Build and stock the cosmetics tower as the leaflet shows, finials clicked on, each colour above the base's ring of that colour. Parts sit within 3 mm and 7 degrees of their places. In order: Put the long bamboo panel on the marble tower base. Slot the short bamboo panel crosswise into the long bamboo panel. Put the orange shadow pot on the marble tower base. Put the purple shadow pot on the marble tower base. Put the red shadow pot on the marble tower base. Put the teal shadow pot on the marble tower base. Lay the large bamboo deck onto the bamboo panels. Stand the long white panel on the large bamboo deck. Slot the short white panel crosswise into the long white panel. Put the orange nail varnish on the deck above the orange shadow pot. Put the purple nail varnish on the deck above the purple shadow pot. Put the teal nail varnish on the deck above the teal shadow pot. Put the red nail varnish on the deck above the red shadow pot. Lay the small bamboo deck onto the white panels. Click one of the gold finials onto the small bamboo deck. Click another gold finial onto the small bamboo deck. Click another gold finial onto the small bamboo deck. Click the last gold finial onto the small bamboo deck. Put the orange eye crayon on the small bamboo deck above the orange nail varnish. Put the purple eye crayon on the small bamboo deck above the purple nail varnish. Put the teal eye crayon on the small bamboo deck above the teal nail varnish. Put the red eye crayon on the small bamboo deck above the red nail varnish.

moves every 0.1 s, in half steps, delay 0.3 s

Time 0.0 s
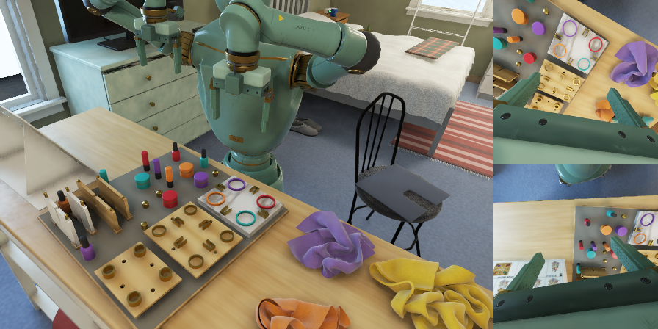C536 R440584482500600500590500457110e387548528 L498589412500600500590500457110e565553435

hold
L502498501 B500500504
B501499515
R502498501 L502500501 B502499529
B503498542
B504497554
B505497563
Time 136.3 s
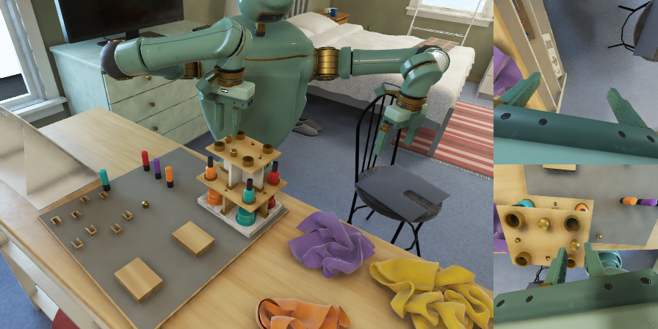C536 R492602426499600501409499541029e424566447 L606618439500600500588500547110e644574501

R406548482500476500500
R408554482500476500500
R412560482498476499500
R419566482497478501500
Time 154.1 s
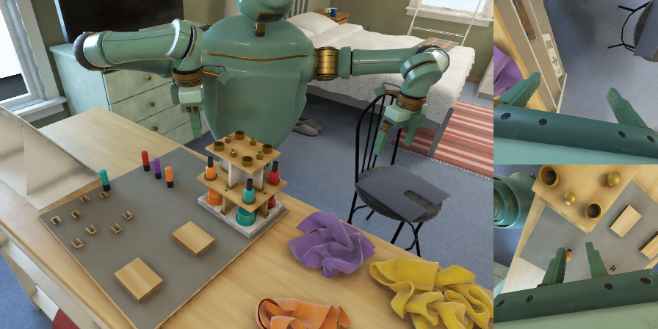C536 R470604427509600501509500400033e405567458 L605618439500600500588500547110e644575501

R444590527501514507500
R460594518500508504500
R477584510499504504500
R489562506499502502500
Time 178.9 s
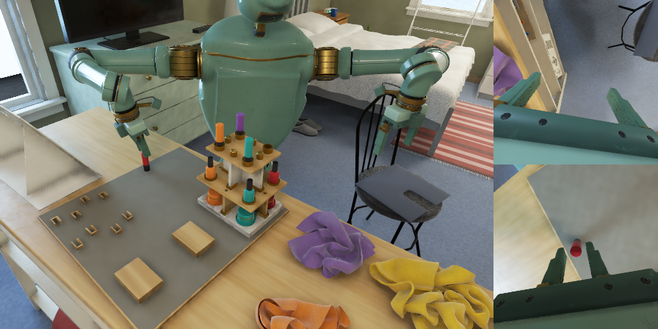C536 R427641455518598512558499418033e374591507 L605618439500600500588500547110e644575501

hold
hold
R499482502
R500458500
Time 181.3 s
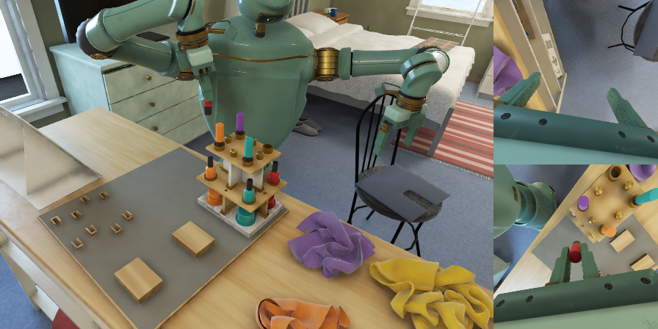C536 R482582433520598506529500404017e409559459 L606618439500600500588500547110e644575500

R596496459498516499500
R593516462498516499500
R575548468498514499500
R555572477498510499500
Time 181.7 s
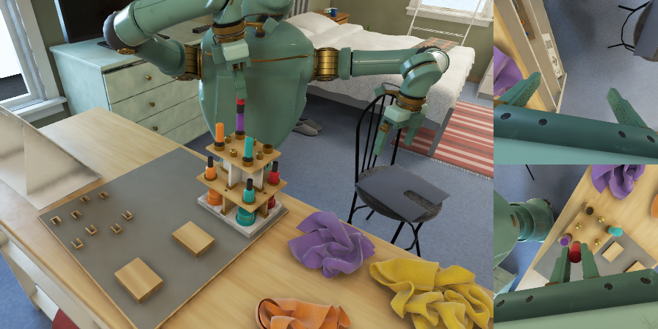C536 R502576424521598504518501402017e429553452 L605618439500600500588500547110e644575500

R529572486
R513558494499502497500
R503532499
hold
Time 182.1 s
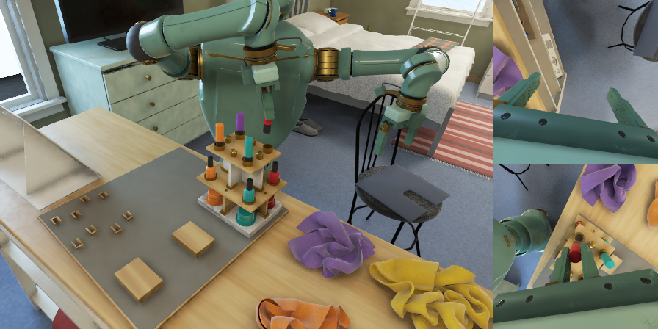C536 R516588418521598502509500400017e443557446 L606619439500600500588500547110e644575500

hold
hold
R499504502
R499510502
R499510502
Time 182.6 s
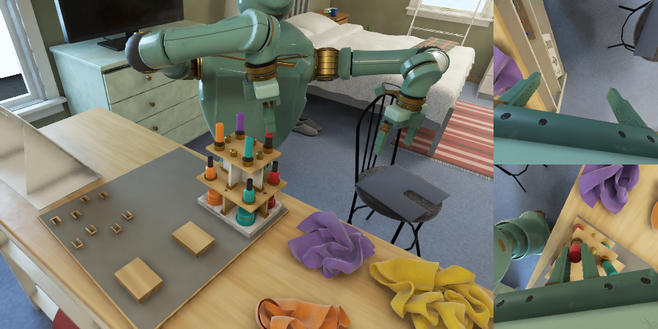C536 R517593417522598502509500400017e442562444 L606618439500600500588500547110e644575500

R499510502
R499516502
R499520502
R500514500
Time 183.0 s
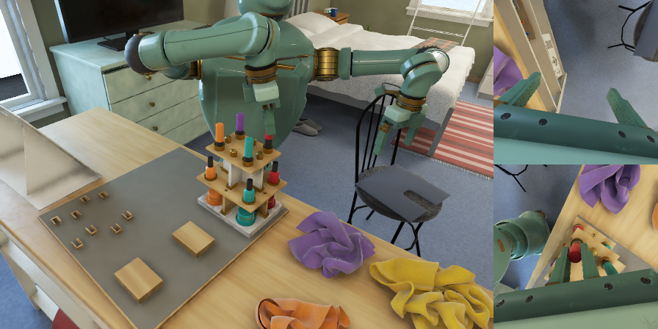C536 R517595417522598502509500400017e441563444 L606618439500600500588500547110e644575500

hold
R499500502
hold
R499500502500500500516
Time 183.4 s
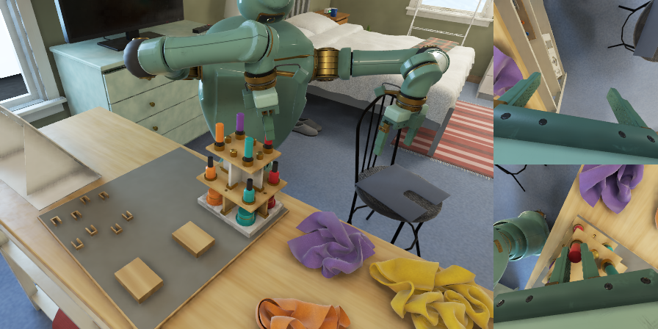C536 R517599417522598502509500400017e441565443 L606618439500600500588500547110e644575500

hold
hold
hold
R500496500
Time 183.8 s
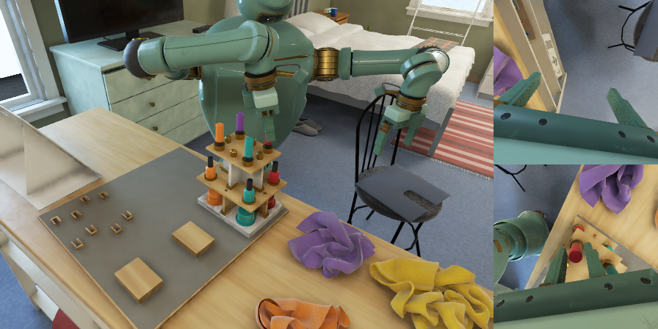C536 R517599417522598502509500400033e441565443 L606618439500600500588500547110e644575500

R500480500
R504460501
R519442506
R540434508500500500540
R561438509500500500540
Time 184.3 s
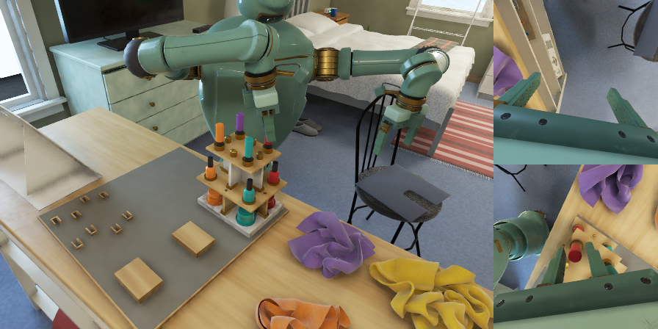C536 R517597417522598502509500400033e441564443 L606619439500600500588500547110e644575500

R575450513500500500529
R581458513
R583464514
R583468514
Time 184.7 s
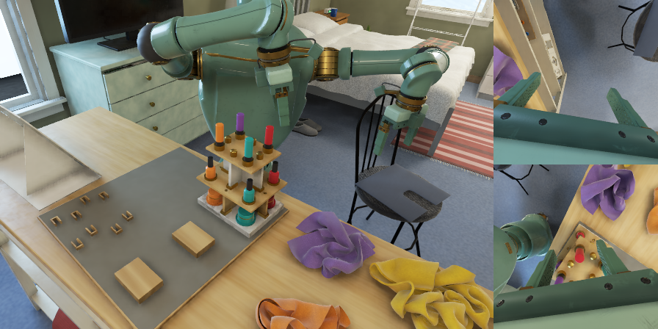C536 R525584418522598502509500400074e451555446 L605618439500600500588500547110e644575500

R581474513
R565486511
R545496507
R521498502
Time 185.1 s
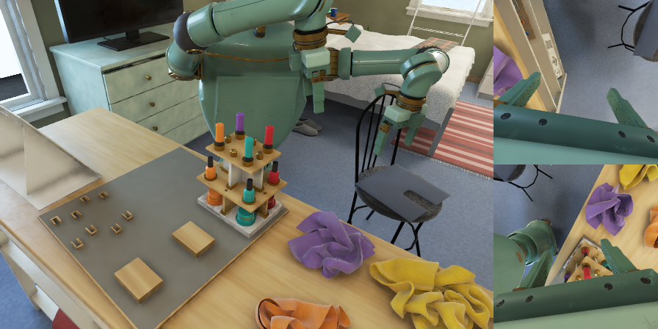C536 R543576421522598503509501400080e472550452 L606618439500600500588500547110e644575500

R506498500
hold
hold
hold
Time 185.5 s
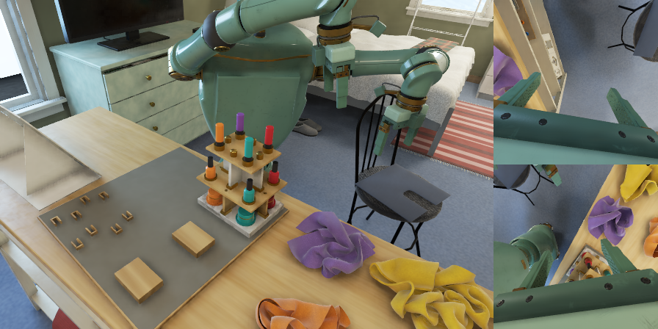C536 R553575423522598503509501400080e486550458 L606619439500600500588500547110e644575500

hold
hold
hold
hold
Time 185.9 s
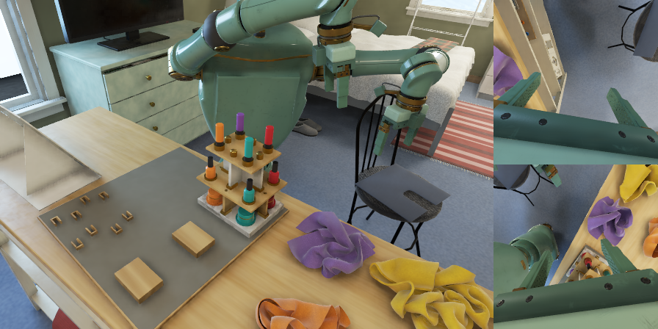C536 R553575423522598502509500400080e486550458 L606618439500600500588500547110e644575500

hold
hold
hold
hold
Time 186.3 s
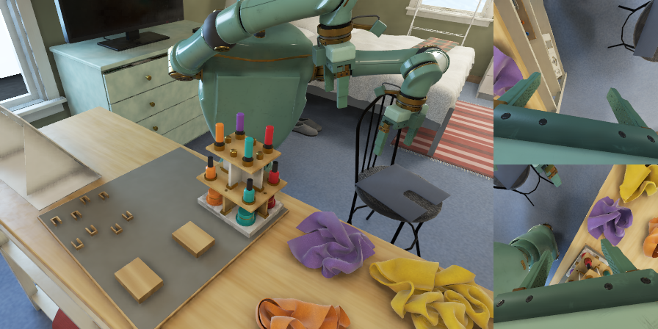C536 R553575423522598502509500400080e486550458 L606618439500600500588500547110e644575500

done
